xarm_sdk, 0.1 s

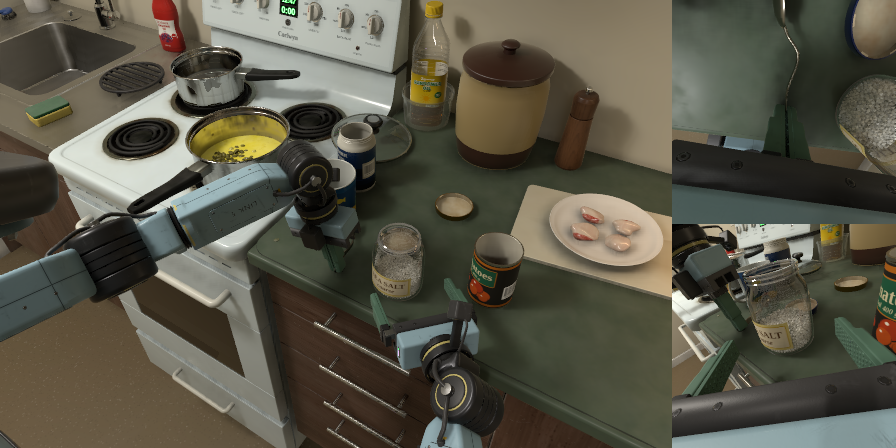R 602 -88 45, 68 72 -15, 73 -69 0, 110. L 621 71 12, 9 -17 -98, 7 -98 18, 1. Camera 98 -324 700, 59 44 -67, 56 -83 -5
right.set_servo_cartesian([602.1, -88.2, 45.0, 179.6, -81.6, 47.1])
right.set_gripper_position(850)
left.set_servo_cartesian([621.1, 70.6, 11.8, 169.8, -4.2, 4.8])
left.set_gripper_position(8)

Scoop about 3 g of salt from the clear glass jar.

right.set_servo_cartesian([602.1, -88.3, 45.1, 179.6, -81.6, 47.1])
left.set_servo_cartesian([620.4, 68.8, 39.8, 168.8, -3.7, 5.4])
left.set_gripper_position(0)
